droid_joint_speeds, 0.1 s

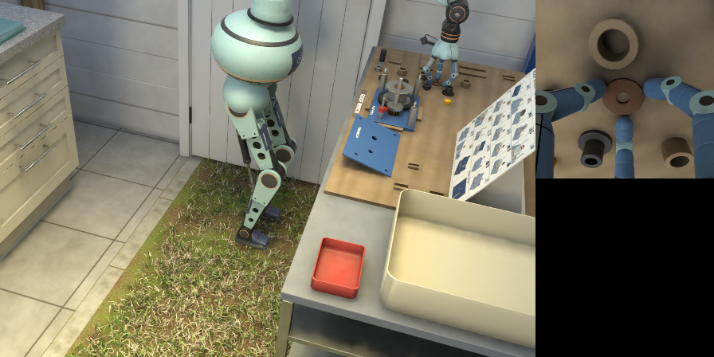R joints -1 51 79 0 45 -30, 590 16 867, 0 0 -100, 86 52 0, 41, tips 0 -28 147, 25 14 147, -25 14 147. Torso joints 310. Base. Camera 460 -1946 1755, -18 79 -59, 96 27 8

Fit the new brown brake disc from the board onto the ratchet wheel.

[0.00, 0.00, 0.00, 0.00, 0.00, 0.00, 0.77, 0.000, 0.000, 0.000, 0.000, 0.000, 0.000, 0.000, 0.000, 0.000, 0.000, 0.000, 0.000, 0.00]
